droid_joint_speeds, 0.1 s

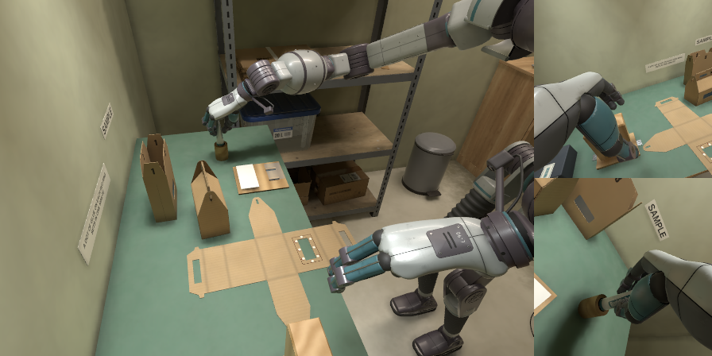R joints 62 47 -43 91 22 -64 18, 850 -416 120, 17 -41 -90, 98 16 11, 14, tips 22 40 153, 30 76 154, 6 72 155. L joints 37 60 -8 120 56 -63 40, 679 341 282, 21 -33 -92, -98 -4 -21, 90, tips 21 -3 153, 30 -113 155, 6 -113 154. Torso joints 503. Base. Camera 895 598 697, -16 -77 -62, -98 21 0

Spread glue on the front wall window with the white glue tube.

[-0.07, -0.03, -0.01, -0.06, -0.07, 0.09, 0.03, 1.00, 0.000, 0.000, 0.000, 0.000, 0.000, 0.000, 0.000, 0.000, 0.000, 0.00, 0.00, 0.00, 0.00, 0.00, 0.00, 0.00, 0.25, 0.000, 0.000, 0.000, 0.000, 0.000, 0.000, 0.000, 0.000, 0.000, 0.000, 0.000, 0.000, 0.00]
